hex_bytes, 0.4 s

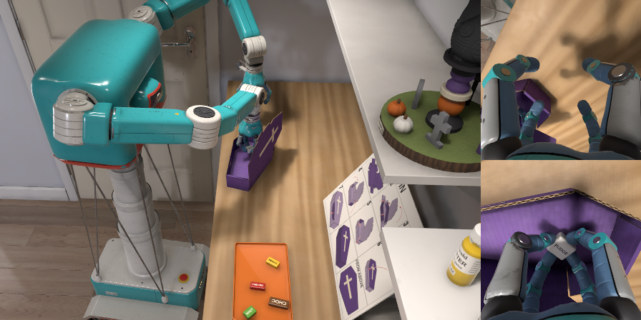R 40 957 1152, 0 100 0, 89 0 46, 23, tips 0 -18 123, 18 0 123, 0 19 123, -17 0 122. L 55 879 1332, 2 100 0, 12 0 99, 70, tips 0 42 123, 41 0 124, 0 -42 123, -42 0 123. Base. Camera 998, 0 66 75, 100 -1 0

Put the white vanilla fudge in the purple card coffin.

7FC8078F6800800800EFE8008008008008008008008008007FC80D80A800800800800800800714800800800800800800800800800800800800800800800
